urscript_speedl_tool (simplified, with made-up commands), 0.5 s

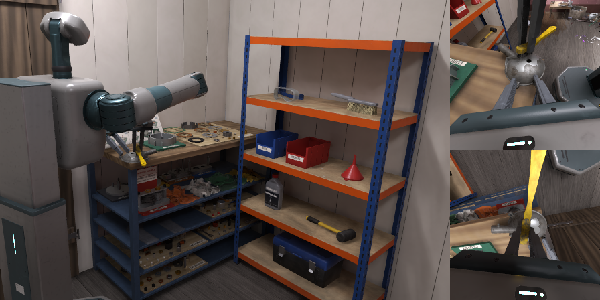R -419 546 1846, -12 95 28, -93 0 -38, 21. L -502 580 1899, 68 67 -29, -38 -1 -92, 47. Base. Camera 1470, 1 28 96, 100 -4 0

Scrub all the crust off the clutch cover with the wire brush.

right: speedl(in_tool([0.017, -0.009, -0.001, 0.00, 0.00, 0.00]), a=5)
right: rq_move(254)
left: speedl(in_tool([0.000, 0.000, 0.000, 0.00, 0.00, 0.00]), a=5)
left: rq_move(162)
set_base([0.000, 0.000, 0.000])
